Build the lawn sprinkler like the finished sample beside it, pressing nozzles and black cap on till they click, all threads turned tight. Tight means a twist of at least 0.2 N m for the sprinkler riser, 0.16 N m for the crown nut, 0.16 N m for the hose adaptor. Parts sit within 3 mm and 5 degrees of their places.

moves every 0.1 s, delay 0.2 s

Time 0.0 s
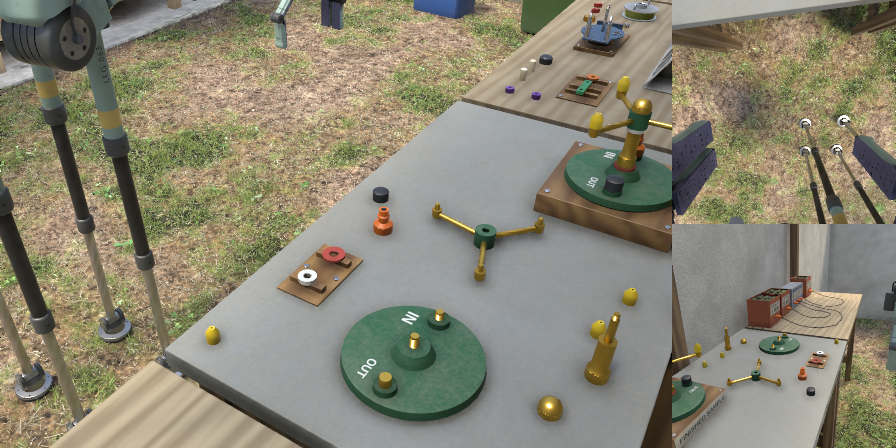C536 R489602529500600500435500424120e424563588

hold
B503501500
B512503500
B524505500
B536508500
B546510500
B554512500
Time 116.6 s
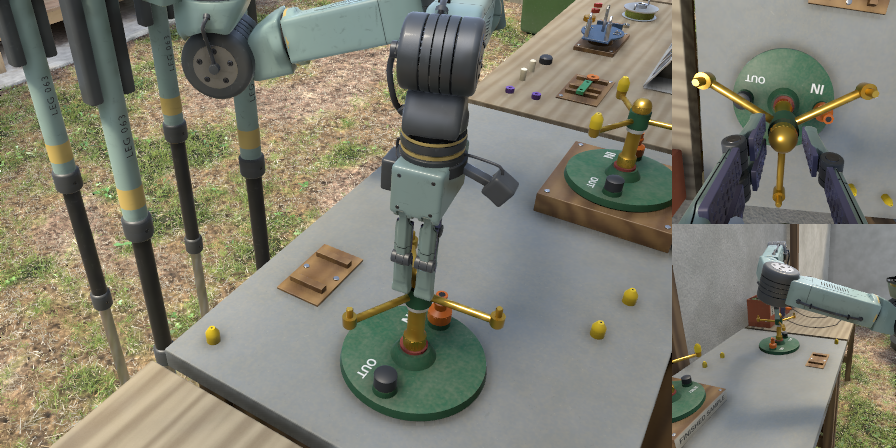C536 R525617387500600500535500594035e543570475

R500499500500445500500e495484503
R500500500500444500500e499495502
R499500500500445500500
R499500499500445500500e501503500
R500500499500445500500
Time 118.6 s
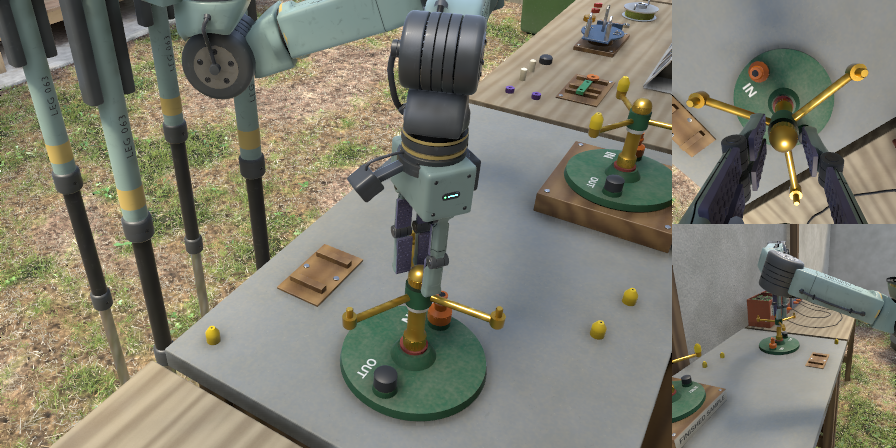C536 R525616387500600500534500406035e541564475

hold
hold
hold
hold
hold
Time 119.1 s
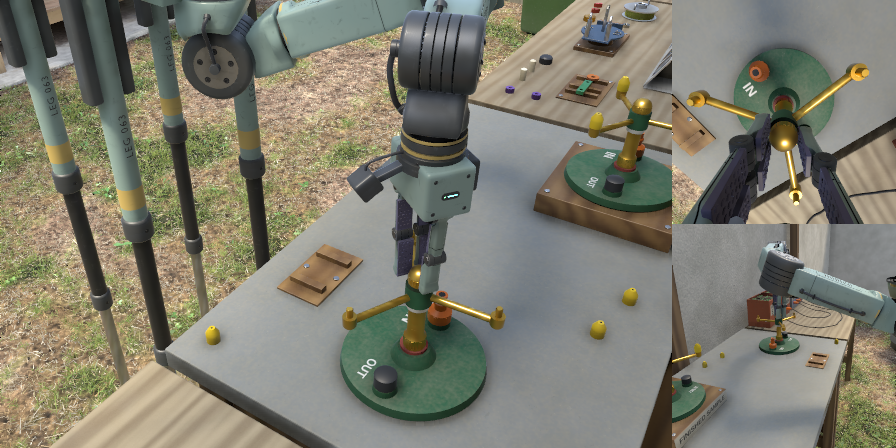C536 R524616387500600500534500406026e541564475

hold
hold
R500500500500504500500
R500500500500524500500
R500500500500544500500
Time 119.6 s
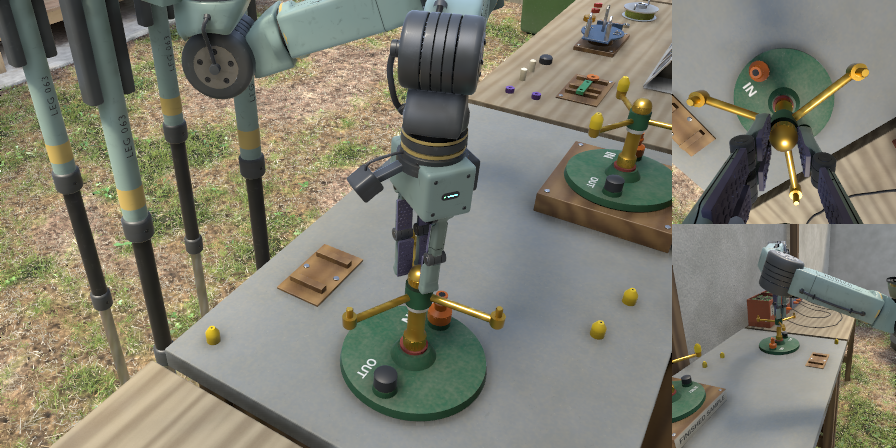C536 R524616387500600500534500406025e541564475

R500500500500553500500e504513498
R500500500500556500500
R500500500500556500500e504514498
R500500500500556500500
R500500500500555500500e502510497
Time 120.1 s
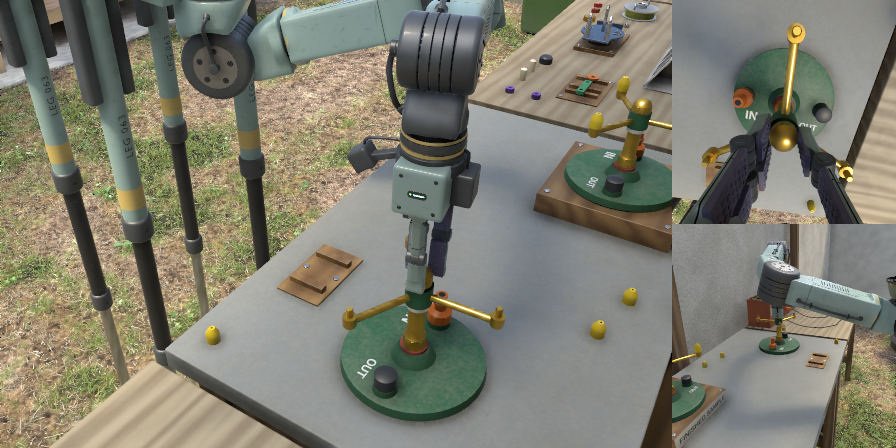C536 R524616387500600500450500413025e543570474

R500500500500556500500e500500501
R500500500500556500500e499495502
R500500500500556500500
R500500501500556500500e501504500
R500500501500556500500e499494502
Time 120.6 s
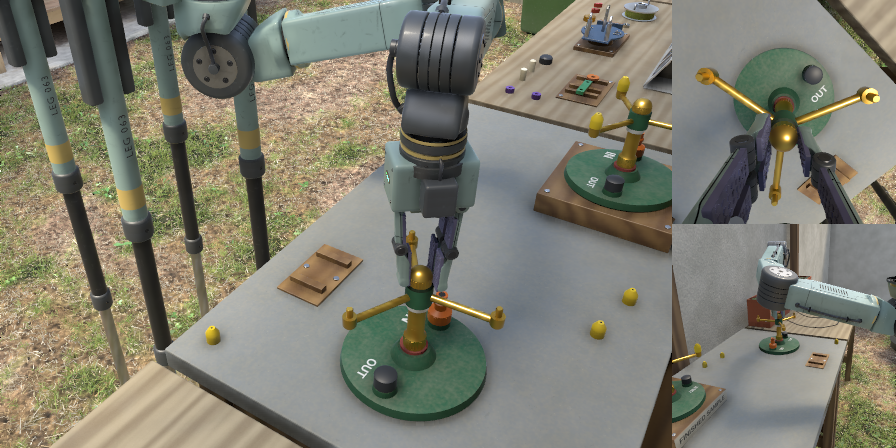C536 R524617387500600500400500499025e543573474

R500500501500555500500e500498502
R500500501500556500500e501505498
R500500501500555500500e500498502
R500500501500555500500e499495501
R500500501500555500500
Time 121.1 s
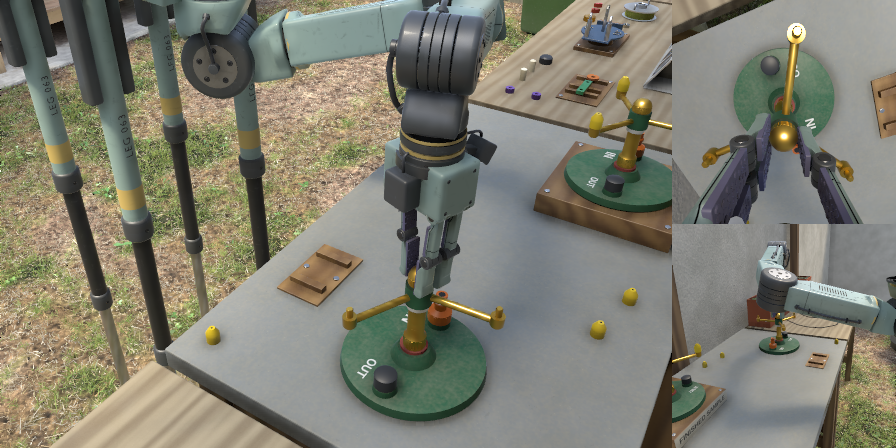C536 R524617387500600500450500587025e544574473

R500500501500556500500e500501500
R500500501500556500500e499495502
R500500501500554500500e500500499
R500500500500554500500e501504499
R500500500500555500500e500498502
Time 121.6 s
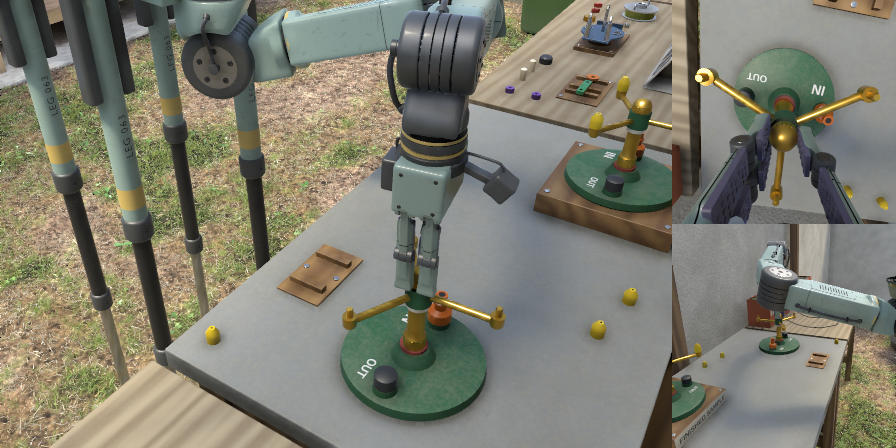C536 R524617387500600500550500587025e543574474

R501500500500557500500e500499501
R501500500500553500500
R500500500500531500500
R500500500500510500500
R500500500500502500500
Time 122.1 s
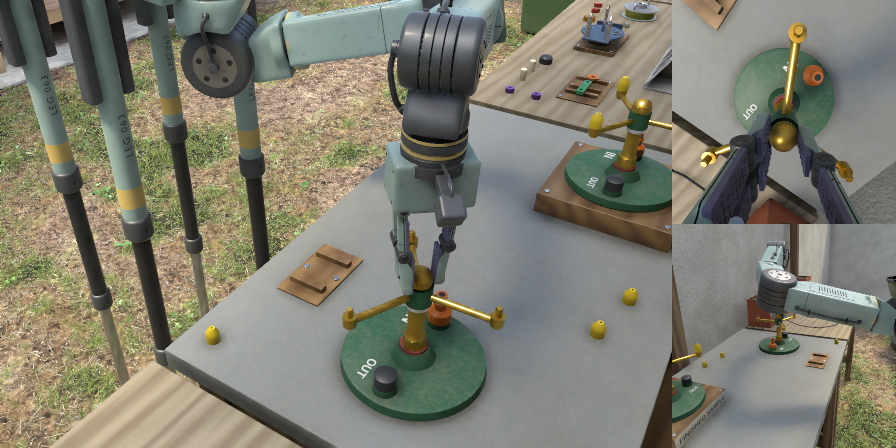C536 R525617387500600500600500507025e544575473

hold
hold
R501500501500500500510
Re499495501
hold
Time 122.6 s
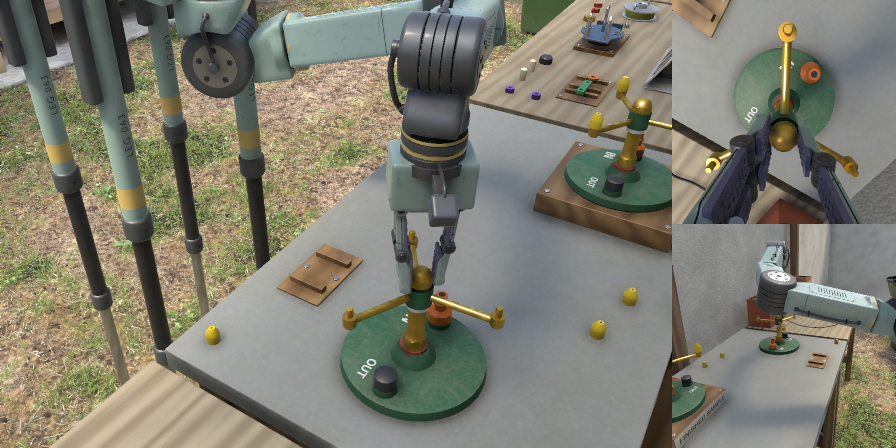C536 R525617387500600500600500503025e544576473

hold
R499500499500496500500
R499500499500476500500
R500500500500456500500e499493504
R500500501500447500500e498488504
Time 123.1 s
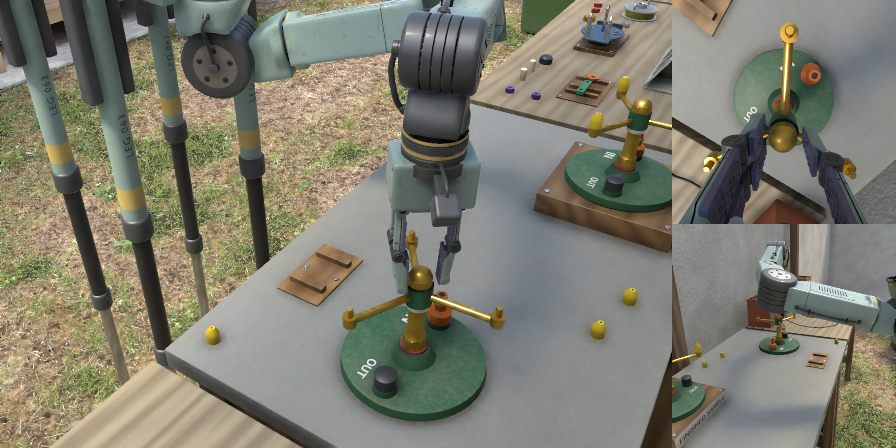C536 R525617387500600500599500510035e544575473

R500500501500446500500e497486504
R500500500500444500500
R500500500500445500500e496487503
R500500500500444500500
R500499500500445500500e495484503
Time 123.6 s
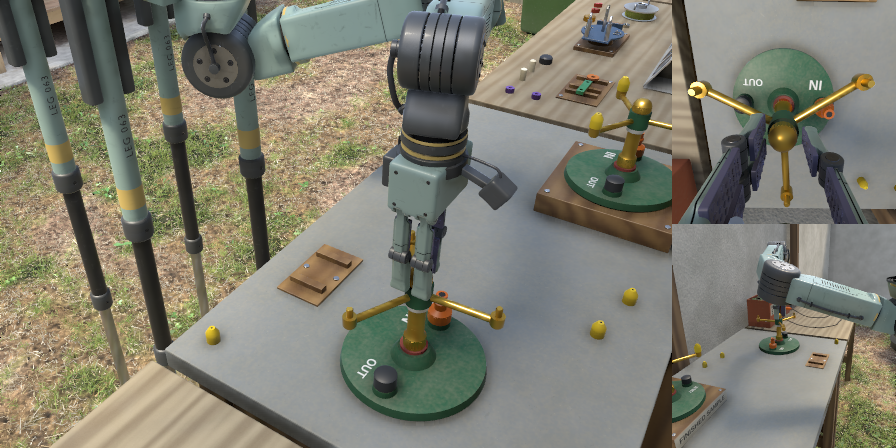C536 R524617387500600500545500589035e543569475

R500500500500444500500e498492501
R499500500500445500500
R499501500500444500500
R500500500500445500500e501503500
R500499500500444500500
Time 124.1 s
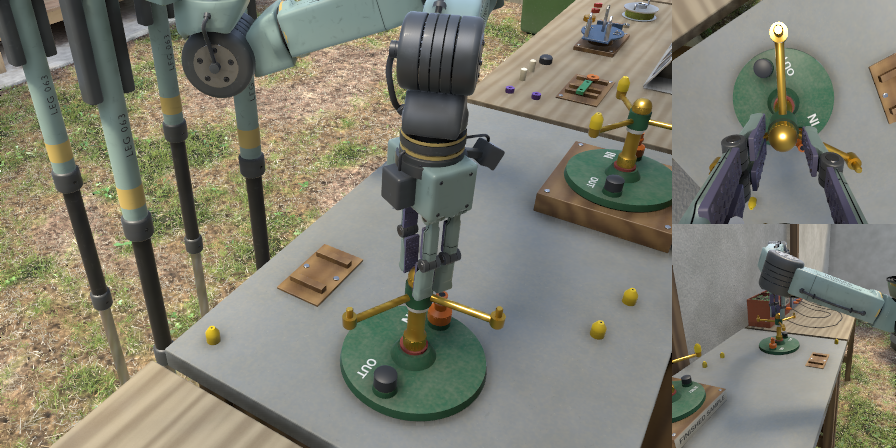C536 R524617387500600500446500584035e541564476

R500500499500444500500e501504499
R500500499500444500500
R500500500500445500500
R500500500500444500500e501502500
R500500500500444500500
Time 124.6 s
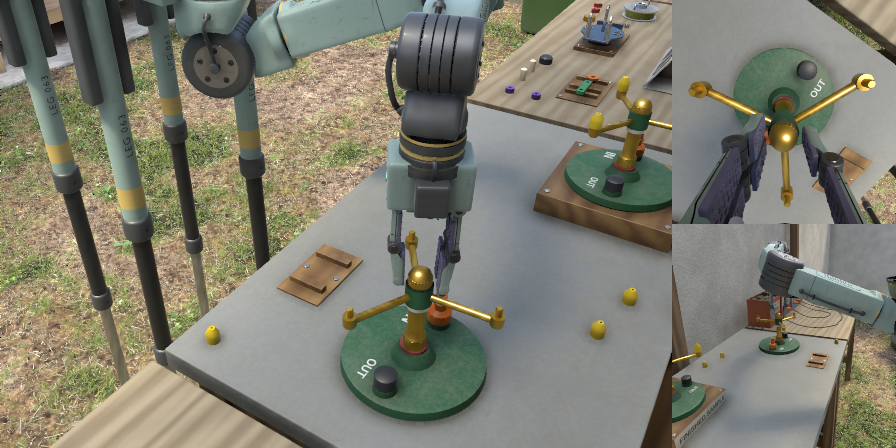C536 R524617387500600500400500495035e541564475

R500501499500445500500
R500500500500445500500e500501500
R500499500499444500500
R501500500499449500500e502505500
R501500500500468500500
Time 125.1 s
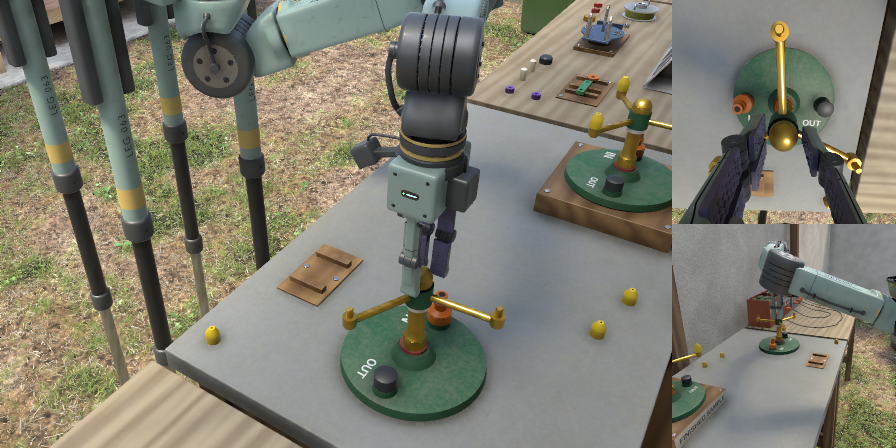C536 R524617387500600500455500411035e541564475

hold
R500500500
R499500500500500500500
R500500500
R500500500500500500465
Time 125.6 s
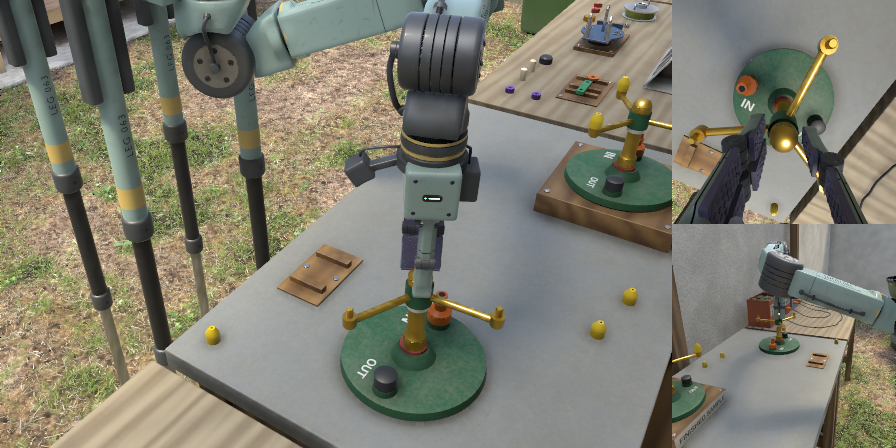C536 R525617387500600500493500400035e541565475

hold
hold
hold
hold
hold
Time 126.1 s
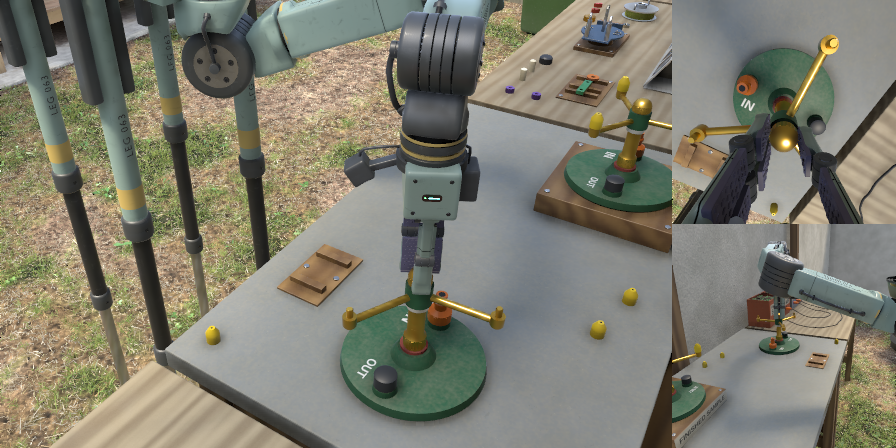C536 R524617387500600500493500400025e541565475

hold
hold
R500500500500504500500
R500500500500523500500
R500500500500544500500
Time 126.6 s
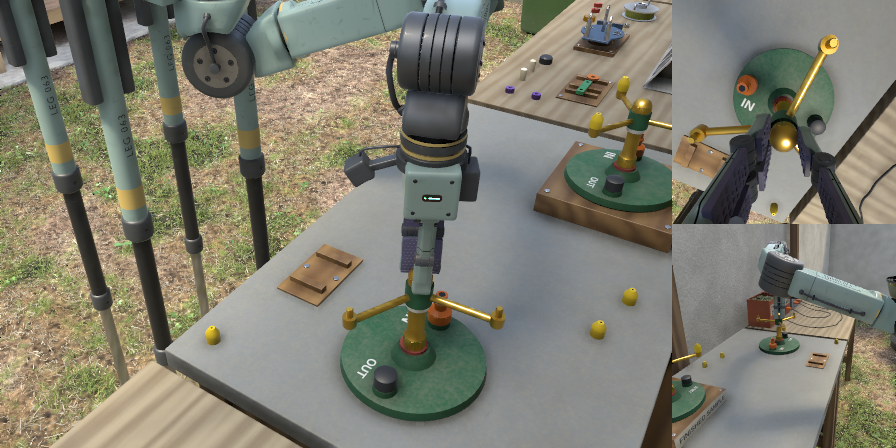C536 R524617387500600500492500400025e541565475

R500500500500553500500
R500500500500555500500e503513497
R500500500500555500500
R500500500500556500500e502510496
R500500500500554500500e501504499
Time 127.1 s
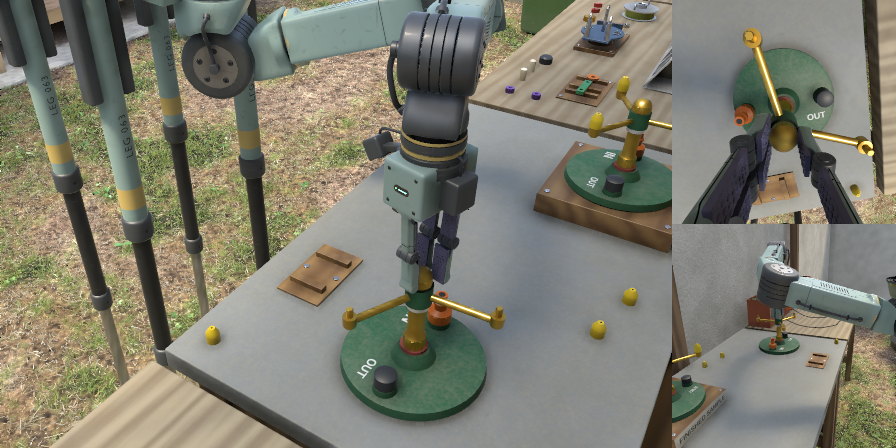C536 R524617387500600500419500442025e543571474

R500500501500555500500e499495501
R500500501500556500500
R500500501500555500500e501506498
R500500501500556500500e499496501
R500500501500556500500e499494502
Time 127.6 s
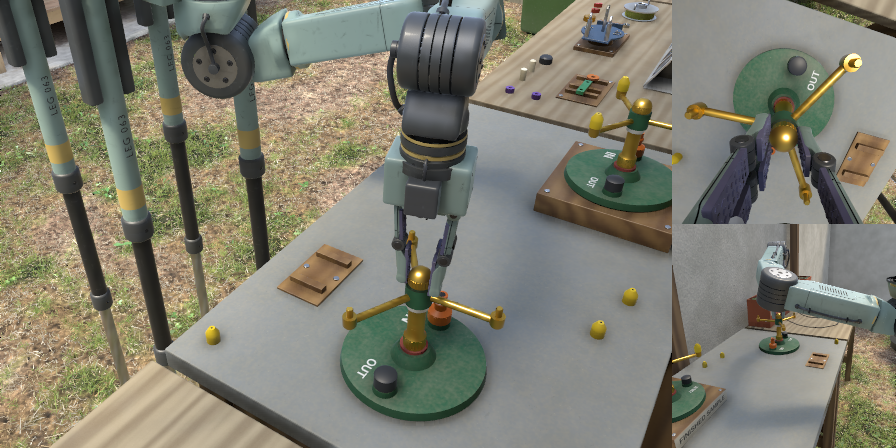C536 R524617387500600500408500540025e544574474

R500500501500556500500
R500500501500555500500e501502502
R500500501500556500500e499495502
R500500501500555500500e500500501
R501500501500556500500e501504500
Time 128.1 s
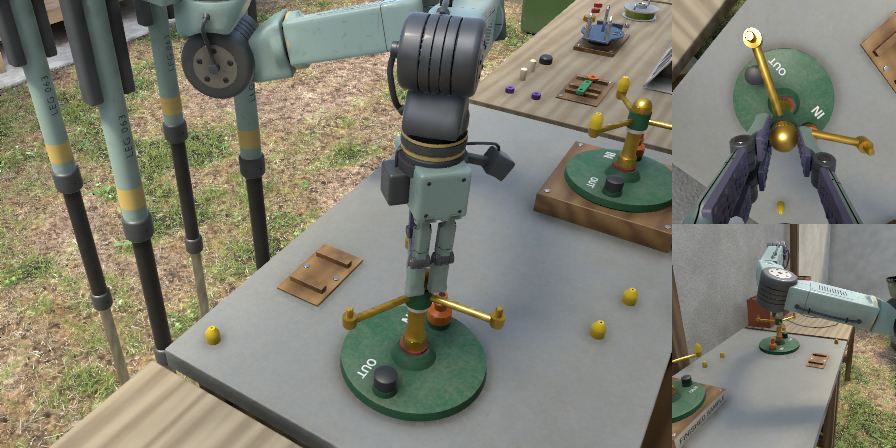C536 R524617387500600500489500599025e544574474

R501500501500556500500e500497502
R501500500500555500500e500498501
R501500500500554500500
R501500500500555500500e502511498
R501500500500552500500
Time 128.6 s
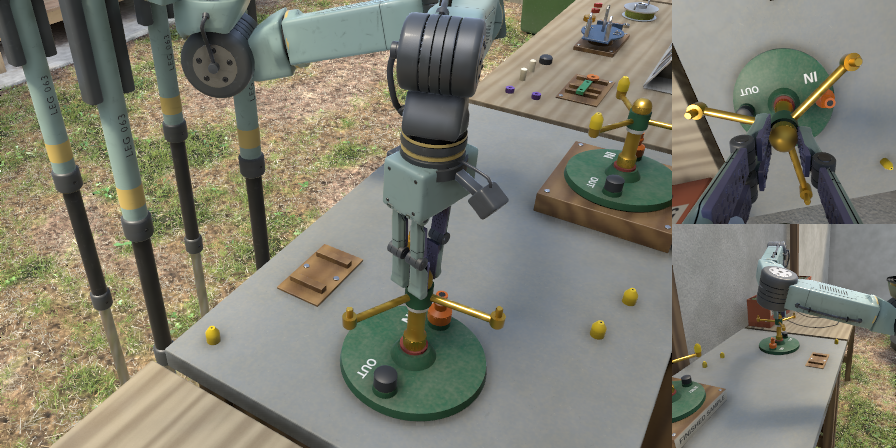C536 R524617387500600500581500559025e543574474

R501500500500531500500
R501500500500512500500
hold
hold
R501500500500499500510
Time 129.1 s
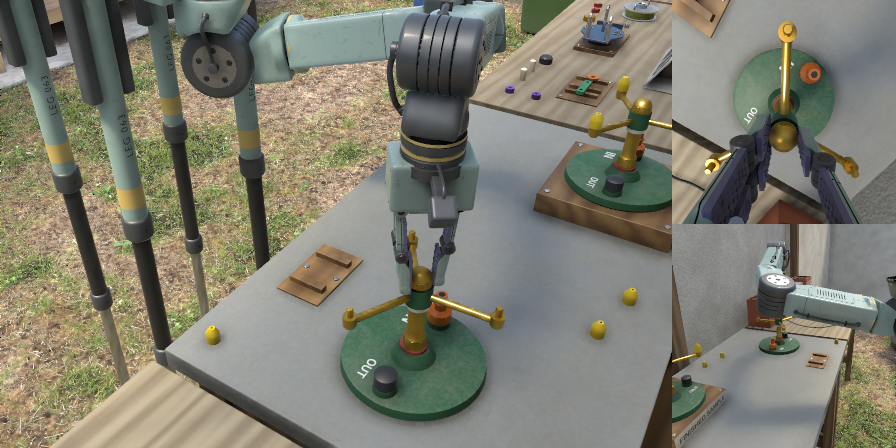C536 R524617387500600500600500502025e544578472

hold
hold
hold
R499500500500496500500e500497503
R499500500500477500500e499492503
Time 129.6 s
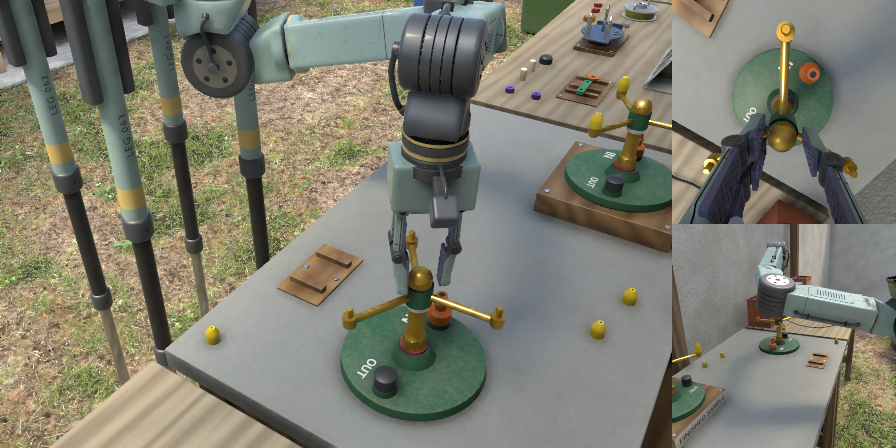C536 R525617387500600500600500503035e544578472

R500500500500456500500
R500500500500447500500e498489504
R500500501500445500500
R499499500500444500500e498489504
R499500500500444500500e497487504
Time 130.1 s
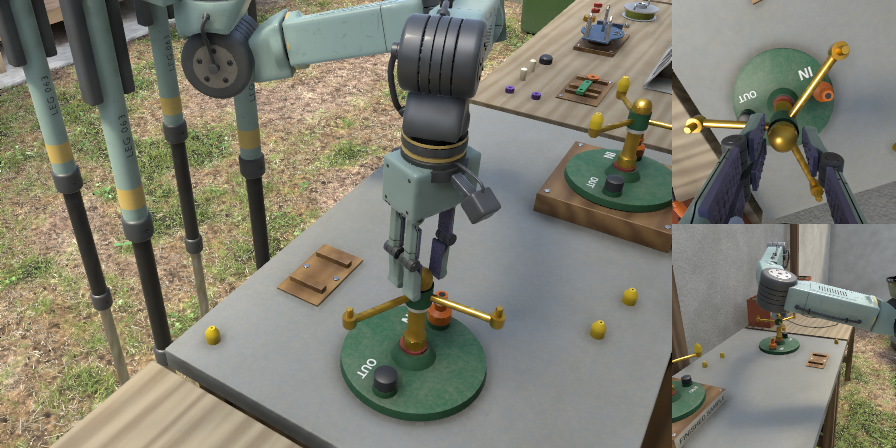C536 R525617387500600500578500563035e544575473

R500500500500444500500
R500500500500446500500e497487504
R500500500500445500500
R500500500500445500500e495484504
R500500500500445500500e497492502
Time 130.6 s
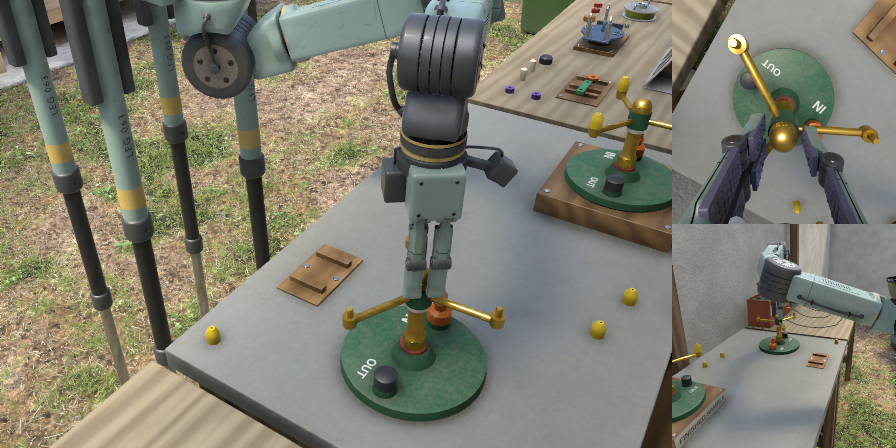C536 R524617387500600500484500599035e542568475

R500499500500445500500
R500500499500444500500
R500500500500444500500e501503500
R499500500500444500500
R500501500500445500500e501503500
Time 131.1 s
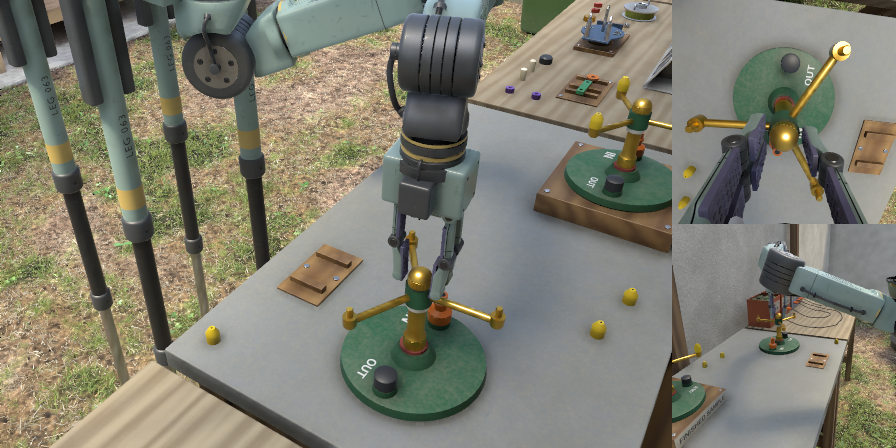C536 R524617387500600500406500535035e540563476

R500500499500444500500e501502500
R500500499500446500500
R500500500500445500500e501502500
R500500500500445500500
R501500500500445500500
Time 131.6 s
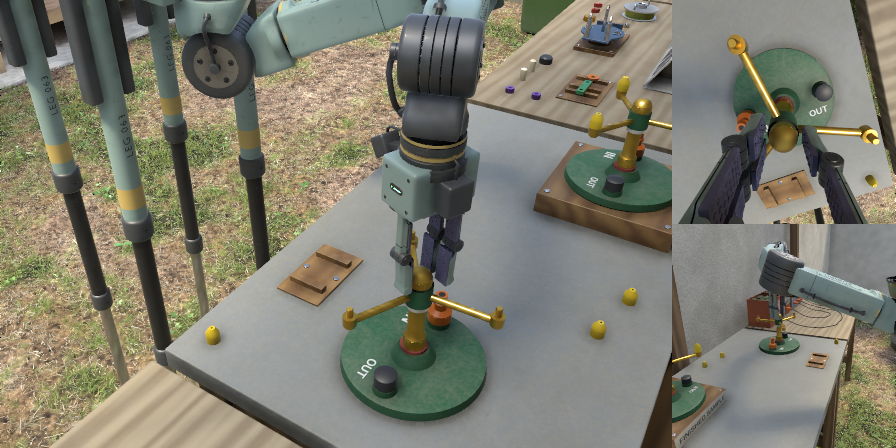C536 R524617387500600500423500437035e541564475

R501500500500445500500e500500501
R500500500500445500500
R500500500500449500500e502505500
R500499500500467500500
R500500500e502506500
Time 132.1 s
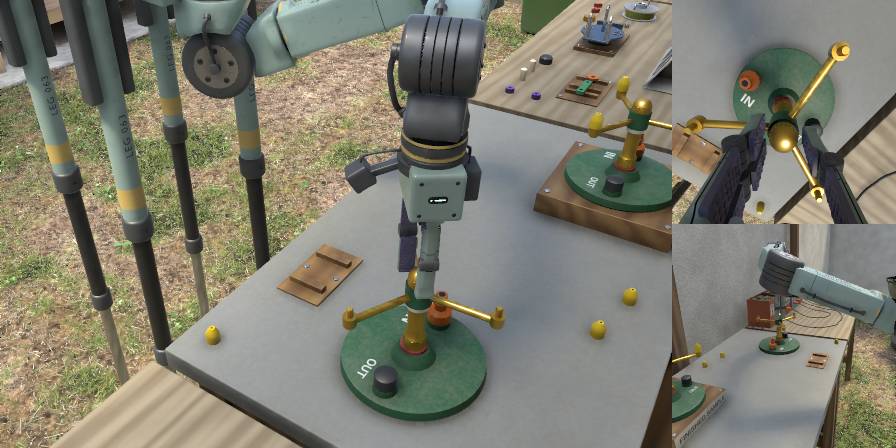C536 R525617387500600500515500401035e541563476

R500500500500498500500
hold
hold
R500500500500501500465
hold
hold
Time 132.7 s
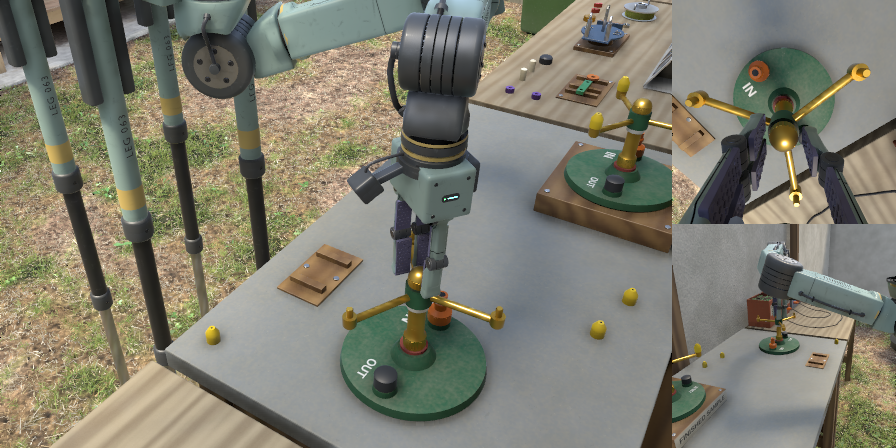C536 R524617387500600500534500406035e541566475

hold
hold
hold
hold
hold
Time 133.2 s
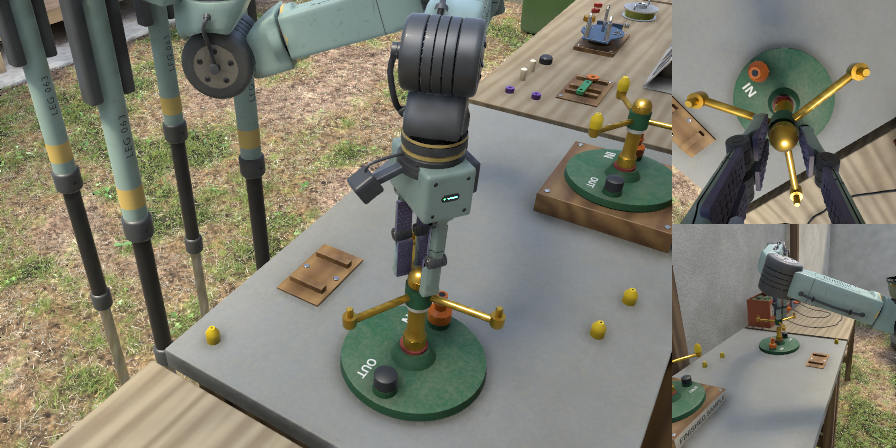C536 R524617387500600500533500406026e541566475

hold
hold
R500500500500503500500
R500500500500522500500
R500500500500543500500e503510498
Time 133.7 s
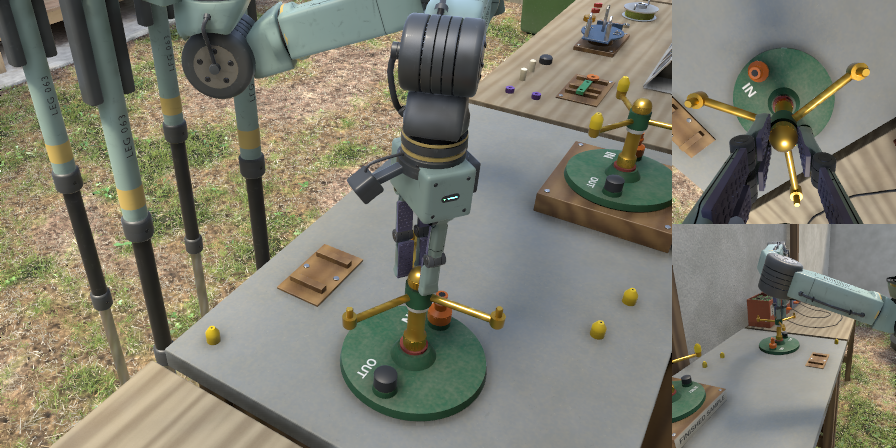C536 R525617387500600500533500406025e541566475

R500500500500552500500
R500500500500553500500
R500500500500553500500e503512498
R500500500500553500500
R500500500500554500500e502510498
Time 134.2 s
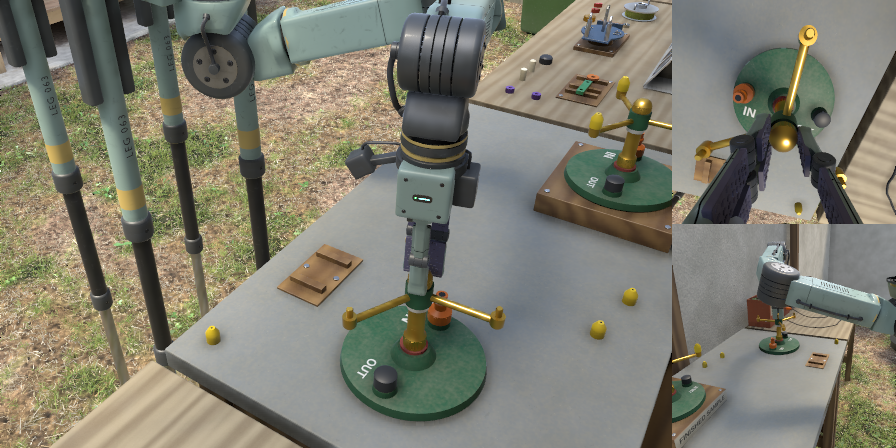C536 R524617387500600500462500408025e543572474

R500500500500553500500e500498502
R500500501500554500500e499494503
R500500501500554500500
R500500501500554500500e501504500
R500500501500553500500e500496503
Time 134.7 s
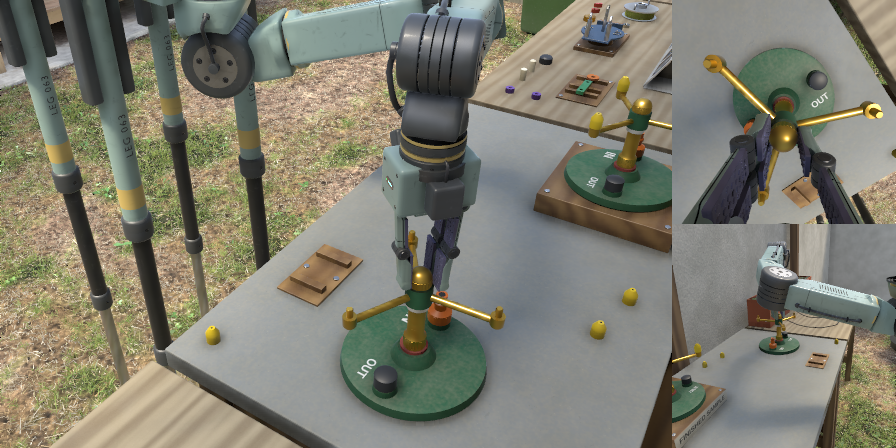C536 R524617387500600500402500482025e543574474

R500500501500554500500e500497502
R500500501500554500500
R500500501500554500500e500499502
R500500501500553500500e499494502
R500500501500554500500e500501499
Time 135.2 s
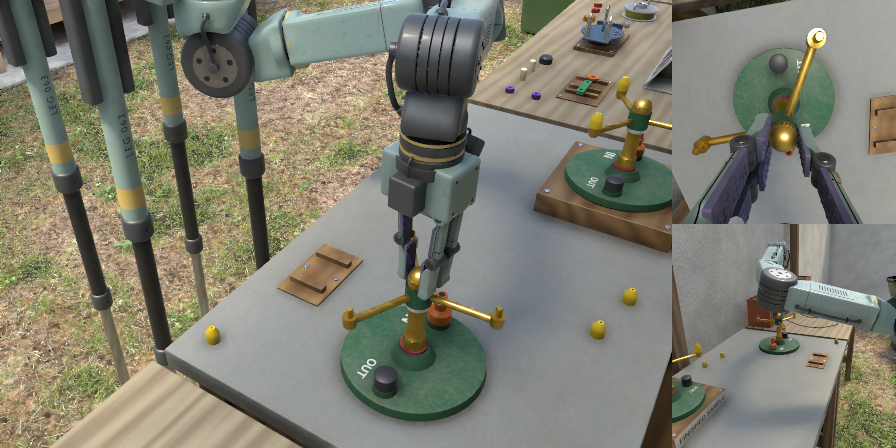C536 R524617387500600500434500575025e544575473

R501500500500553500500e501505499
R501500500500553500500e499496501
R500500500500554500500e500499502
R500500501500556500500e501505500
R500501501500550500500e499495501
